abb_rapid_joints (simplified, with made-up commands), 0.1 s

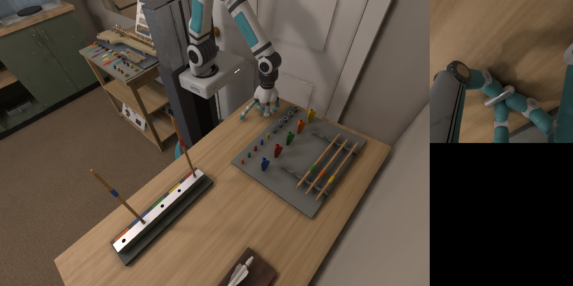R joints 1 9 131 -3 40 13, 442 -15 3, -1 -3 -100, 98 -22 0, 10, tips 0 -13 132, 111 -36 131, 8 11 132, -8 11 132, -109 -35 132. Torso joints 530. Base. Camera 837 -693 718, -49 42 -76, 74 66 -11
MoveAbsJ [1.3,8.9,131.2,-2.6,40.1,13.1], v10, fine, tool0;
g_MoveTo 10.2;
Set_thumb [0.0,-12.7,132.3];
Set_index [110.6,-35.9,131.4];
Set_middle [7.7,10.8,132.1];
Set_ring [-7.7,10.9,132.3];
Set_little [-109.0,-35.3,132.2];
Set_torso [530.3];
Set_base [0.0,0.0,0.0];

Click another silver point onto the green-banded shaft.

MoveAbsJ [1.1,8.1,128.9,-2.6,42.9,12.5], v100, fine, tool0;
g_MoveTo 0.0;
Set_thumb [0.0,-10.8,131.4];
Set_index [106.8,-34.4,134.4];
Set_middle [6.9,9.7,131.0];
Set_ring [-7.0,9.7,131.3];
Set_little [-104.0,-33.8,136.2];
Set_base [-0.2,0.1,0.0];
